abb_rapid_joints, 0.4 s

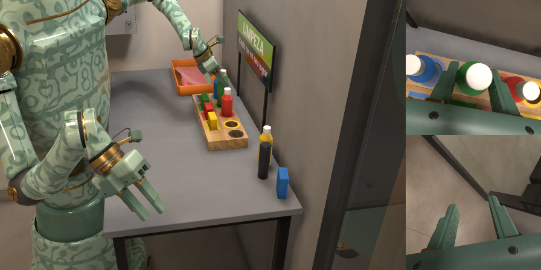R joints 24 12 11 123 150 127 43, 511 -333 214, 64 0 -77, 77 -1 64, 41. L joints 49 92 -73 127 52 -69 -71, 399 478 142, 49 30 -82, 53 -85 0, 40. Torso joints 348. Base. Camera 824 -864 763, -30 80 -52, 94 35 0
T_ROB_R: MoveAbsJ [23.6,12.1,10.9,123.0,150.4,127.1,42.8], vmax, fine, tool0;
T_ROB_R: g_MoveTo 41.2;
T_ROB_L: MoveAbsJ [49.4,92.0,-73.1,126.5,51.6,-69.1,-71.3], vmax, fine, tool0;
T_ROB_L: g_MoveTo 40.4;
Set_torso [348.1];
Set_base [0.0,0.0,0.0];

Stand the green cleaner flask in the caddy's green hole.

T_ROB_L: MoveAbsJ [48.3,91.0,-73.9,125.6,49.3,-68.2,-70.3], vmax, fine, tool0;
T_ROB_L: g_MoveTo 36.0;
